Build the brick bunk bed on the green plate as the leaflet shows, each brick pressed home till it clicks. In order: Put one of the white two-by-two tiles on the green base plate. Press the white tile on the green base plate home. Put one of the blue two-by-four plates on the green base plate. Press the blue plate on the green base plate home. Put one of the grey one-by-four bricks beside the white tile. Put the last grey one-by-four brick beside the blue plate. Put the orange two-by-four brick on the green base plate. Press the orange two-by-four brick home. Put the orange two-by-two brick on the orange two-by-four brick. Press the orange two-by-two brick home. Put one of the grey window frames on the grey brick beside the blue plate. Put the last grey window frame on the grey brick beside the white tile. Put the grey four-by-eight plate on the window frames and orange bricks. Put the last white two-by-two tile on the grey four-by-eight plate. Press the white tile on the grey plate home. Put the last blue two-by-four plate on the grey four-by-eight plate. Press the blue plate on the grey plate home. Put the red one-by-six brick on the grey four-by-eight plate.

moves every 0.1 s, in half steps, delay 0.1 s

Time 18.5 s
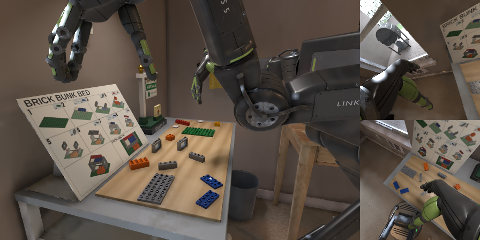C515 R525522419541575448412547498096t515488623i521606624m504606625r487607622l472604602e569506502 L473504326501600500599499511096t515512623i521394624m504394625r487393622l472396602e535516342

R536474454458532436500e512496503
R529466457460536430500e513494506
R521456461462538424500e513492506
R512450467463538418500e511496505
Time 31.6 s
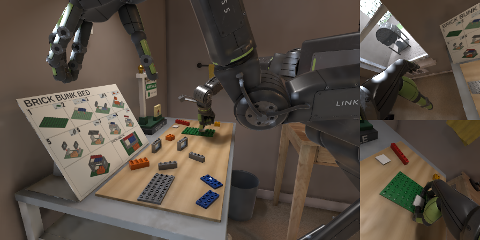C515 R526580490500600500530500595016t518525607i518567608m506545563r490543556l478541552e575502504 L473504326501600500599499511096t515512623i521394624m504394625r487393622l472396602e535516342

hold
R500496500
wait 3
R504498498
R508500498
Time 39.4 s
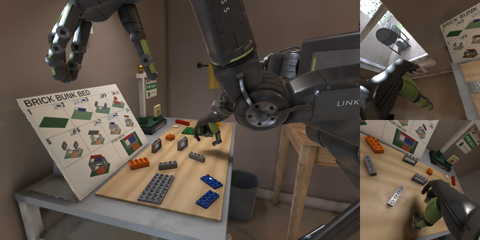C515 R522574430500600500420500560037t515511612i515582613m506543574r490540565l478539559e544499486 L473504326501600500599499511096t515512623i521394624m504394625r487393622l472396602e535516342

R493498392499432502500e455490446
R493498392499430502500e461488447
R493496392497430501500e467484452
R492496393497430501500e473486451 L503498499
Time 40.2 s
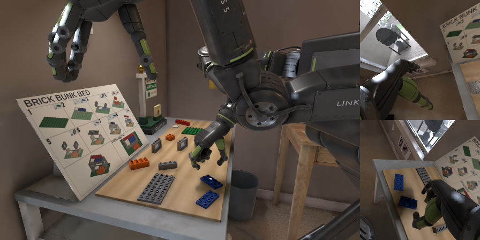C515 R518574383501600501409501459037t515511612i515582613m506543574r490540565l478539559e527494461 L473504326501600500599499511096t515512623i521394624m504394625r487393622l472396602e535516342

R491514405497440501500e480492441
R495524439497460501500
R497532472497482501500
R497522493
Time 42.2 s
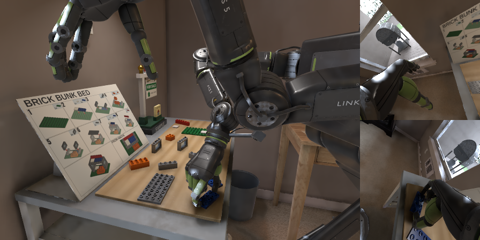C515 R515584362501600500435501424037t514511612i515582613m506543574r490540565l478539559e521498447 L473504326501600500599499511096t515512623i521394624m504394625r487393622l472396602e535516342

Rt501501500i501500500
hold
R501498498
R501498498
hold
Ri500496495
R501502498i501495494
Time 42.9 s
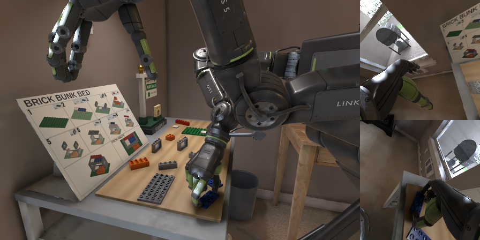C515 R515584362501600500435501424037t515511612i516583613m506543574r490540565l478539559e521498448 L473504326501600500599499511096t515512623i521394624m504394625r487393622l472396602e535516342

R501508498i501495495
R503510499t500504500i500497502
R503512499t500506500i500497503m500500498r500500498l500501498
R500512500m500500497r500500497l501500497
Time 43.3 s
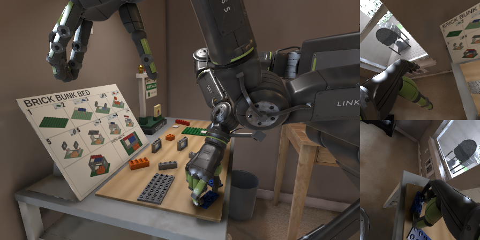C515 R515585362501600500436501424034t515512611i516578608m506543574r490540565l478539559e521498447 L473504326501600500599499511096t515512623i521394624m504394625r487393622l472396602e535516342

R500514500m500500497
Rm500500497r500501498l500500498
R502512501
R501492503
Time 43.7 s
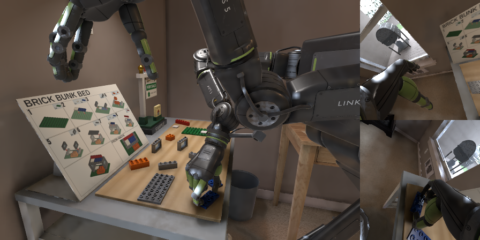C515 R515584362500600500436500424035t515511611i516577609m506543570r491541562l479539556e521499448 L473504326501600500599499511096t515512623i521394624m504394625r487393622l472396602e535516342

R502464508500502500500
R502440537500510500500t501505498i500497498r499500499e517452540
R504432577500520500500t500505498i500495498m500500499l501501499e532448574
R507446605500528500500t500505498i500494498m500501498r500501498e546464600
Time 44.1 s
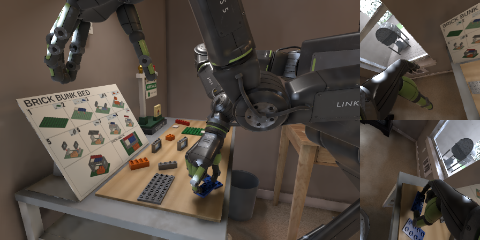C515 R515578366501600500433500426032t515514612i516579611m506543569r490541562l478540556e523493452 L472504325501600500599499511096t515512623i521394624m504394625r487393622l472396602e535516342

R505466619500530500500t500506499r500501498l500501498e559484607
R503484622502530501500t501507498i501493498m500501498r500501498
R503492622502532501500t501508499i501492498m500500498r500500498l500500498e581522612
R502496619500532500500e597542610
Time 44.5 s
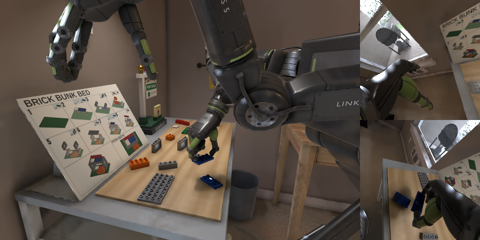C515 R515570394500600499417499444033t515514611i515579610m506545567r490542559l478541554e535489475 L473504326501600500599499511096t515512623i521394624m504394625r487393622l472396602e535516342

R502498619500532500500t501510498i502491497m500500498r500501498l500501498e609542599
R504500620501532498500e616536582
R504498620502532501500e625534572
R503498622502532501500t501511498i501490498m500501498r500501499
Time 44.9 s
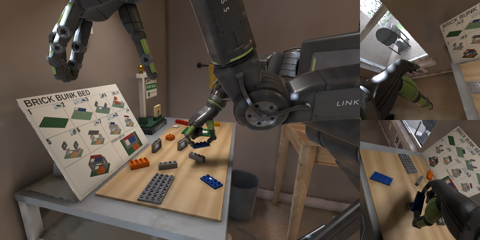C515 R516569421500600499406500466033t515514611i516578610m506544565r490543557l478542552e559498497 L473504326501600500599499511096t515512623i521394624m504394625r487393622l472396602e535516342

R502498624500532500500
R500496623500532500500
R500498623502532501500
R501498621502532501500
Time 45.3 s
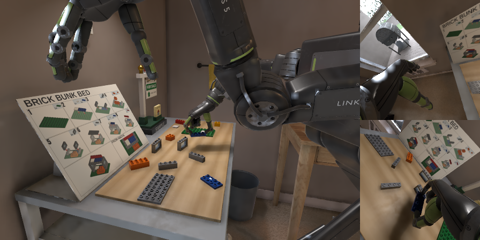C515 R516569445500600499401500487033t515514611i516578610m506545563r490543557l478542552e587504507 L473504326501600500599499511096t515512623i521394624m504394625r487393622l472396602e535516342

R501498621500532500500
R503500622500532500500e569516493
R503502622500532500500e556518492
R500512611502530501500e538512494
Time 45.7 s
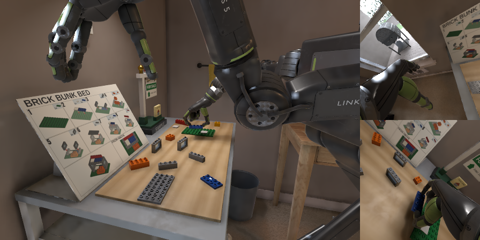C515 R516570476500600499401500514033t515514611i516578610m506545563r490543557l478542552e606508507 L473504326501600500599499511096t515512623i521394624m504394625r487393622l472396602e535516342

R502526598502526501500e522506496
R502538566502518501500e508504498
R501540527
R501528506
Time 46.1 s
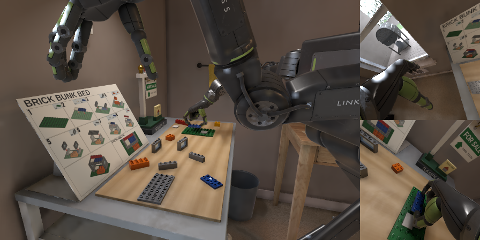C515 R517577494499600500405499530033t515514611i516578610m506545563r490543557l478542552e612510506 L473504326501600500599499511096t515512623i521394624m504394625r487393622l472396602e535516342

R502508497500500500500
R502498497
hold
hold
R502500497500504500500
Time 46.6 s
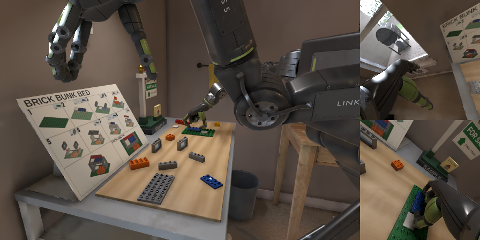C515 R517579494499600500405499530033t515514611i516578610m506545563r490543557l478542552e611509506 L473504326501600500599499511096t515512623i521394624m504394625r487393622l472396602e535516342

R502502497500508500500
R504504498500508500500
R504506498
R502504497
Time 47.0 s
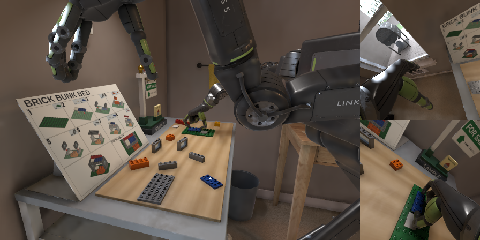C515 R517580494499600500406499534033t515514611i516578610m506545563r490543557l478542552e610510506 L473504326501600500599499511096t515512623i521394624m504394625r487393622l472396602e535516342

R502502497
hold
R501500498
hold
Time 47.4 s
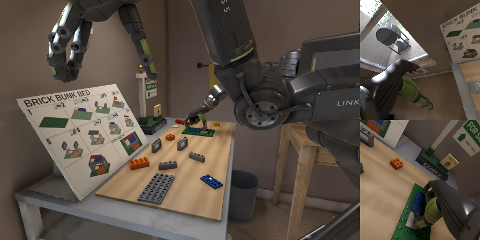C515 R517581493499600500406499535033t515514611i516578610m506545563r490543557l478542552e610509506 L473504326501600500599499511096t515512623i521394624m504394625r487393622l472396602e535516342

R504500498
hold
R504500501
R504500501
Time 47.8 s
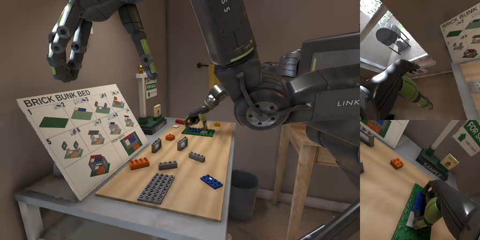C515 R517582493499600500406499534033t515514611i516578610m506545563r490543557l478542552e610509506 L473504326501600500599499511096t515512623i521394624m504394625r487393622l472396602e535516342

R503502499
R503504499
R506510499
R506514499501500498500
R507518500
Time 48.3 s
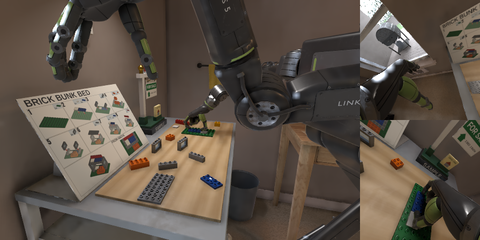C515 R517582493499600500406499534033t515514610i516579610m506545563r490543557l478542552e610509506 L473504326501600500599499511096t515512623i521394624m504394625r487393622l472396602e535516342

R509520501
R509524501
R511526502
R511530502e493490503
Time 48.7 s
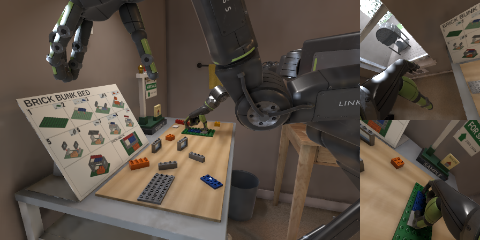C515 R517583493498600500406498534033t514515609i516580610m506545563r490543557l478542552e610509507 L473504326501600500599499511096t515512623i521394624m504394625r487393622l472396602e535516342

R512534503e492492502
R515538503e494496501
R499500502500500500500
R499500502499500497500
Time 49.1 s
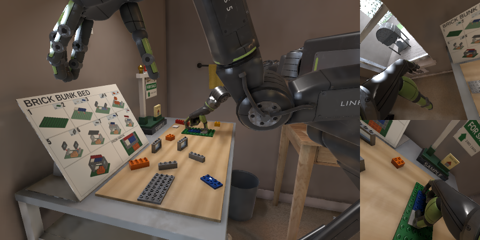C515 R518583493498600501406498534032t514516608i515582609m506545563r490543557l478542552e609508507 L473504325501600500599499511096t515512623i521394624m504394625r487393622l472396602e535516342

hold
hold
hold
hold
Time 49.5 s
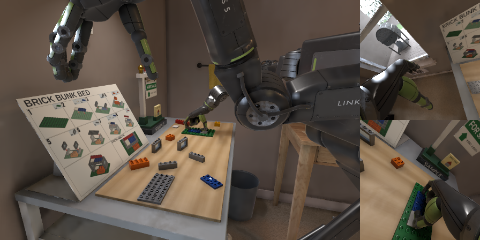C515 R517583493499600500406499534033t514514609i516579611m506545563r490543557l478542552e609507507 L473504326501600500599499511096t515512623i521394624m504394625r487393622l472396602e535516342

R502498501500500500500t501509499i501491497l500500499
R502494501t500504500i500496499
R502490501t500499501i500500501l500500501
R501488498t499498503i500503505l500500501
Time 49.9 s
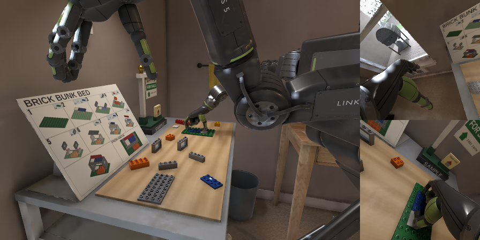C515 R517582494500600500406500534033t514514610i515579610m506545563r490543556l478542551e609507507 L473504326501600500599499511096t515512623i521394624m504394625r487393622l472396602e535516342

R499478497t499498504i500504506
R496470499t500498503m500499503r500499502l500500501
R481478507t501498502i500502501m500499506r500497504l501498504
R467492514t502497502i500501500r500498504l501499504
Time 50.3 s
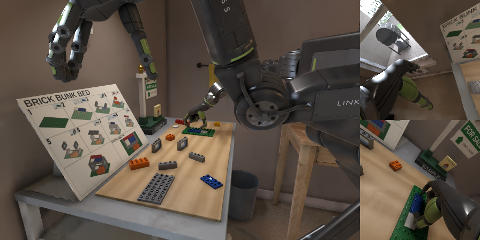C515 R516578494499600500406499534037t514512614i515583616m506545564r490543558l478542552e610507507 L473504326501600500599499511096t515512623i521394624m504394625r487393622l472396602e535516342

R458500515t501498501m500500506r500497504
R461502515m500500505r500498503l501499503
R477506509m500499505r500499503l501498503
R496510502r500500502
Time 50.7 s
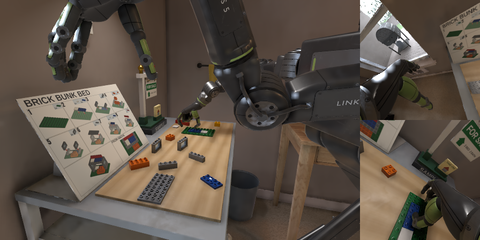C515 R508579497500600500406500534039t515510615i515584616m506544572r490539563l479540557e602506508 L473504326501600500599499511096t515512623i521394624m504394625r487393622l472396602e535516342

R506518499r500500502l500500502
R508522498r500500502
R510524499r500501501
R511532502t501498501r500501501
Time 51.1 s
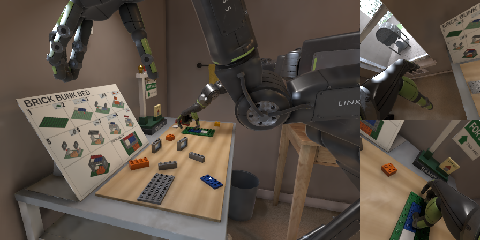C515 R508581497499600500406499534037t514511614i515584616m506543574r490539565l479539559e600506508 L473504326501600500599499511096t515512623i521394624m504394625r487393622l472396602e535516342

R509534504t501497502
R511536505
Rt502495504
R508530506
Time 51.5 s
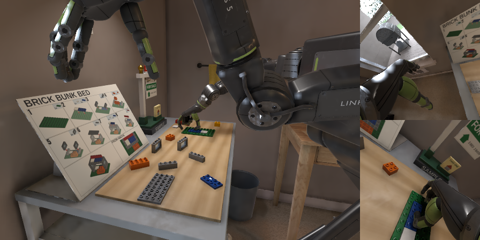C515 R509582497500600499406500533035t513513611i515584616m506543574r490540566l479539559e600505508 L473503326501600500599499511096t515512623i521394624m504394625r487393622l472396602e535516342

R501504506t503493505e506508499
R498478503t503493506e513510499
R496476499
Rt500498501
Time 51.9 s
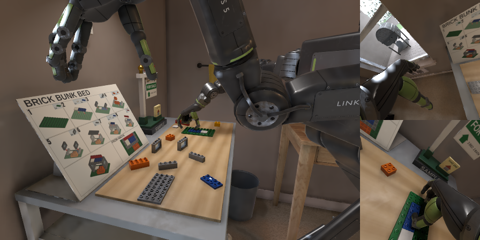C515 R508581498501600499406502534040t516509616i515584616m506543574r490540566l479539559e601506508 L473504326501600500599499511096t515512623i521394624m504394625r487393622l472396602e535516342

R502490497t499502499
Rt499503498
R501492498
R499472490500498500500
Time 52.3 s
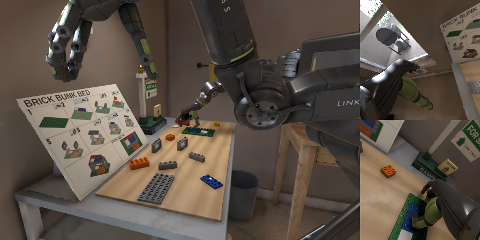C515 R508579497500600500406500534040t515509616i515584616m506543574r490540566l479539559e601507508 L473504326501600500599499511096t515512623i521394624m504394625r487393622l472396602e535516342

R499452483
R500462486500498500500
hold
hold
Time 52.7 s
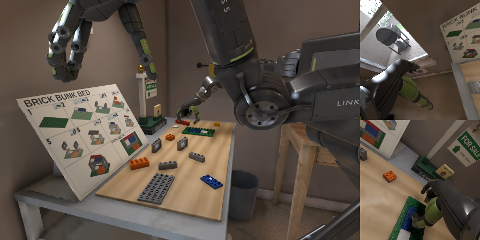C515 R507572495500600500406500533039t515509616i515584616m506543574r490540566l479539559e602506507 L473504326501600500599499511096t515512623i521394624m504394625r487393622l472396602e535516342

hold
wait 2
Rt500498502i499503503
Rt503492506i499510507
Rt498485508i500514508
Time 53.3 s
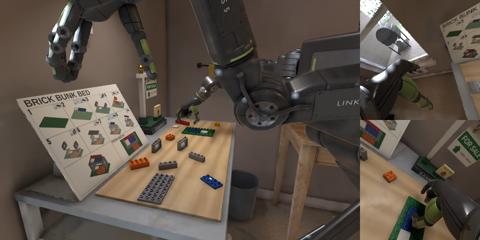C515 R507572495500600500406500533040t515509616i515585617m506543574r490540566l479539559e602506507 L473504326501600500599499511096t515512623i521394624m504394625r487393622l472396602e535516342

Rt498483506i501514505
Rt499488502
Rt501494499i500506499
Rt501497499i500503499
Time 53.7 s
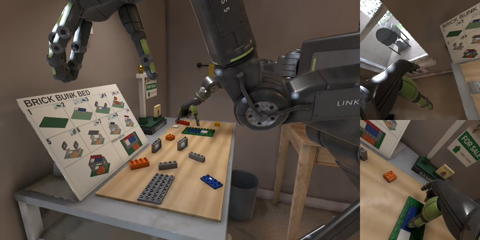C515 R507572495500600500406500533068t514490624i515603625m506543574r490540566l479539559e602506507 L473504326501600500599499511096t515512623i521394624m504394625r487393622l472396602e535516342

hold
hold
hold
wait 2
R497484479500496500500t500510502i500489502
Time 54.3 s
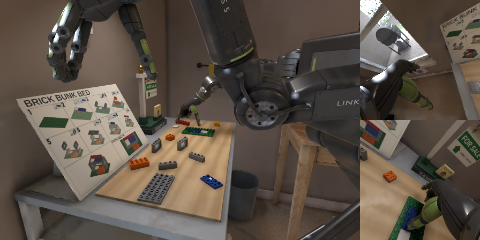C515 R507572495500600500406500533072t515488623i515605624m506543574r490540566l479539559e602506507 L473504326501600500599499511096t515512623i521394624m504394625r487393622l472396602e535516342

R492472454500492500500
R486476421502486501500t500509501i500493501
R481490396500482500500t500505501i500498501
R478496385500478500500t500513501i500488501m500500498r500500498l500500498
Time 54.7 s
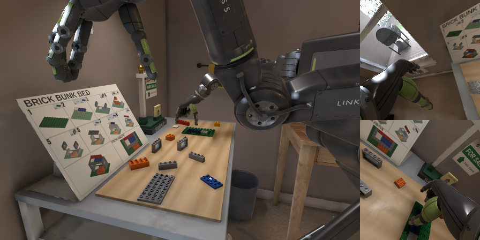C515 R505569486499600500404499527057t515497625i515595626m506543574r490540566l479539559e599506508 L473504326501600500599499511096t515512623i521394624m504394625r487393622l472396602e535516342

R478498385500478500500t500503500i500496500m500501500r499500500l501500500
R478498382500478500500t500511500i500489500m500500498r500500498l500500499
R477498383500478500500t500494499i500508499m500500501r500500501l500500501
R480498383500478500500i500507499e404482472 Le500500500
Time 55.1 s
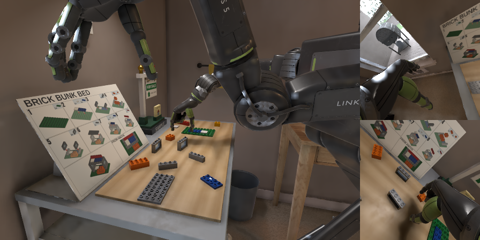C515 R499569458500600500400499509043t515507625i515586627m506544573r490540565l479539559e582503506 L473504326501600500599499511096t515512623i521394624m504394625r487393622l472396602e535516342

R478496382500478500500e400478462
R477496383500478500500e401484453
R478498385500478500500e406488447
R478498385500480500500
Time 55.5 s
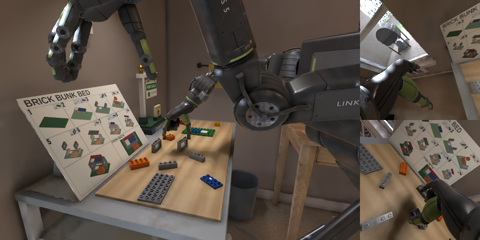C515 R494569435500600500400500494054t515500625i515595625m506543574r490540566l478539559e560499498 L473504326501600500599499511096t515512623i521394624m504394625r487393622l472396602e535516342

R478498385500480500500
R481508396500480500500
R482518408499482502500e438508437
R490528443499490502500e461510457
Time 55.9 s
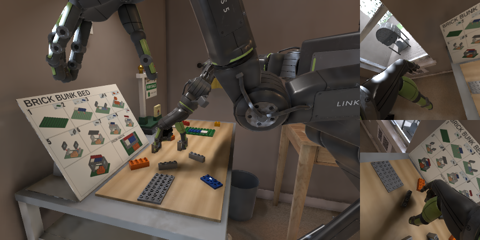C515 R488570408500600500403500477055t515499624i515595625m506543574r490540566l478539559e542498484 L473504326501600500599499511096t515512623i521394624m504394625r487393622l472396602e535516342

R498532474
R502520494
hold
hold
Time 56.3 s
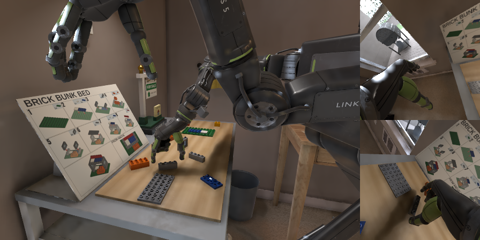C515 R487576403500600500403500475055t515499624i515595625m506543574r490540566l478539559e536501477 L473504326501600500599499511096t515512623i521394624m504394625r487393622l472396602e534516342

R503498499500498500500
hold
hold
R499510502500502500500t500506500i500494500
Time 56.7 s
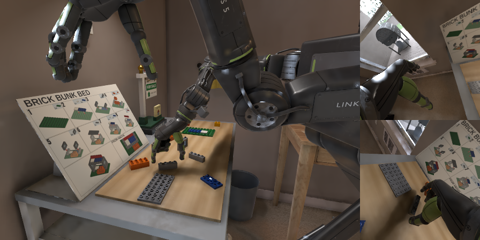C515 R487576403500600500404500474055t515499624i515595625m506543574r490540566l478539559e536501478 L473504326501600500599499511096t515512623i521394624m504394625r487393622l472396602e535516342

R498522503t500512500i500488500
R501526503i500488500
R502518501t500511500i500489500
R503508499t500504500i500495500
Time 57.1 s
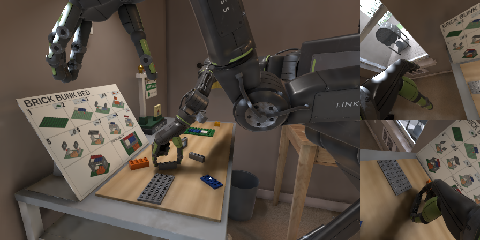C515 R487581404500600500403500474040t515509625i515585625m506543574r490540566l478539559e536503477 L473504326501600500599499511096t515512623i521394624m504394625r487393622l472396602e535516342

Rt500516499i501484499m500500497r500501498l500500498
Rt502527496i503473496r500500497l501500497
Rt502529495i503470495m500500497
Rt502531494i503468493m500500497r500500497l501501497
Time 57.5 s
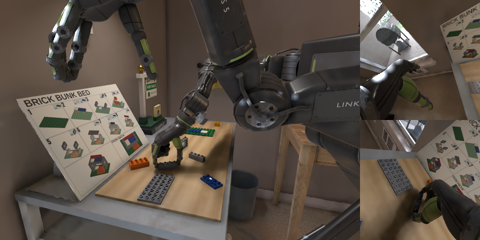C515 R487581404500600500403500474038t515511624i515583626m506544571r490540564l479539557e536504477 L473504326501600500599499511096t515512623i521394624m504394625r487393622l472396602e535516342

R501496498m500500497r500500497
R503474502500502500500m500500497l500500498
R508450510500508500500m500500497r500500497l500500498
R523436534500526500500e522470524
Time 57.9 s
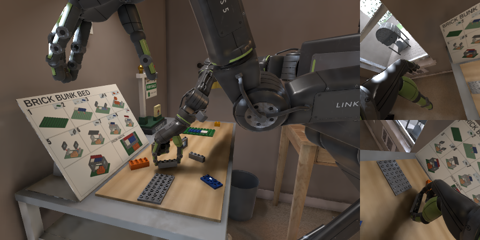C515 R487578405500600500403500476038t515511625i514583625m506544568r490540560l479540555e536503478 L472504326501600500599499511096t515512623i521394624m504394625r487393622l472396602e535516342

R538438562500546500500t502531494m500500497r500501497l500501498e533470534
R548452580500558500500
R550472587501564498500
R551486589501566498500m500501498r499501499l500501499
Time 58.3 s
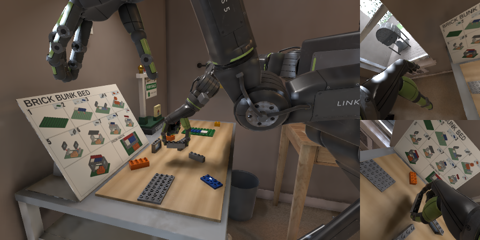C515 R495566419499600499401499511038t515511625i514583625m506544565r490541557l479541552e543498485 L473504326501600500599499511096t515512623i521394624m504394625r487393622l472396602e535516342

R552492588501566498500
R552496588501566498500
R551498589501566498500t501531494r500501499l500500499e540502527
R551498589501566498500e541502525
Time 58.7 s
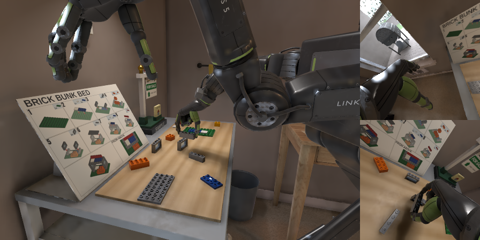C515 R506565438499600499417500557038t515511625i514583625m506545563r490542557l478542552e552499493 L473504326501600500599499511096t515512623i521394624m504394625r487393622l472396602e535516342

R550498587501566498500e544508527
R551500589501566498500e548506525
R552500588501566498500
R550498587501566498500
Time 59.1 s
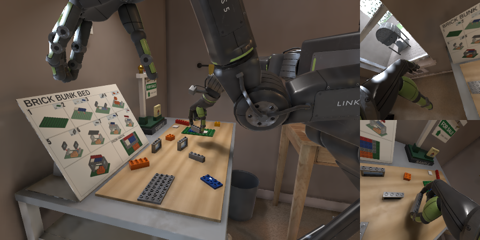C515 R516565458499600500454500589038t515511625i514583625m506545563r490542556l478541551e563500499 L473504326501600500599499511096t515512623i521394624m504394625r487393622l472396602e535516342

R550500587501566498500
R551506589501566498500
R549512585501564498500
R544524578500558500500
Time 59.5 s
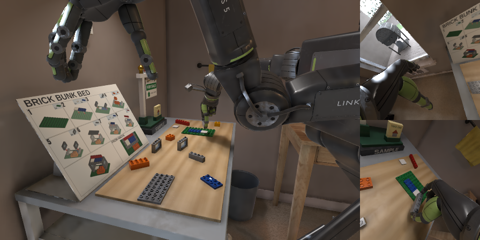C515 R526566475500600500496500600038t515511625i514583625m506545563r490542556l478541551e576502505 L473504326501600500599499511096t515512623i521394624m504394625r487393622l472396602e535516342

R537538563500548500500
R522542539500530500500
R510538514501512498500
R504522501
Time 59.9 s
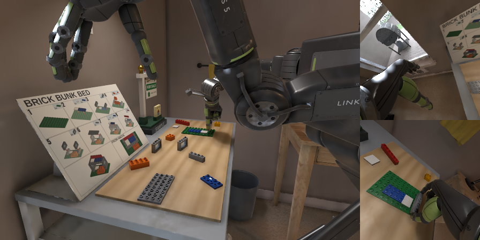C515 R534574489500600500532500595038t515511625i514583625m506545563r490542556l478541551e584503506 L473504326501600500599499511096t515512623i521394624m504394625r487393622l472396602e535516342

hold
hold
hold
hold
